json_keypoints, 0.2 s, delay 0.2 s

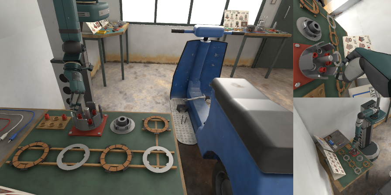R 160 -532 110, -29 -30 -91, 62 -78 6, 15, tips 15 26 124, 15 67 126, 7 45 72. Base. Camera 469 -1018 499, -4 83 -55, 100 7 3
{"arm": {"points": [194.9, -496.0, 219.5, 149.7, -517.9, 109.2, 171.2, -545.2, 111.3], "thumb": [15.0, 26.3, 124.3], "index": [15.3, 67.5, 125.7], "middle": [6.6, 44.8, 71.7]}, "base": [0.0, 0.0, 0.000]}

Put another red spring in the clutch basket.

{"arm": {"points": [119.6, -496.3, 229.2, 104.6, -493.9, 108.9, 112.0, -527.5, 112.3], "thumb": [15.2, 26.2, 124.3], "middle": [6.6, 43.7, 73.5]}}
